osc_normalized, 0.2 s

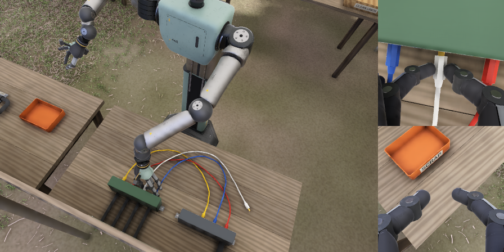R 398 -583 1108, 58 -41 -71, -57 -82 1, 25, tips 0 -22 145, 23 102 129, 0 21 147, -23 101 131. L 703 113 902, 36 21 -91, 18 -97 -15, 8, tips 0 12 145, 23 -83 144, 0 -13 146, -23 -77 145. Base. Camera 949 424 2148, -46 -20 -86, -49 87 6

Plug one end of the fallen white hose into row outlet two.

[0.000, 0.000, 0.000, 0.000, 0.000, 0.000, 0.61, 0.000, 0.000, 0.000, 0.000, 0.000, 0.000, 0.000, 0.000, 0.000, 0.000, 0.000, 0.000, -0.014, -0.002, -0.001, 0.000, 0.000, 0.000, 1.00, 0.000, 0.116, 0.053, 0.000, 0.018, 0.018, 0.000, -0.185, 0.106, 0.000, 0.000, 0.000, 0.000, 0.000, 0.000]
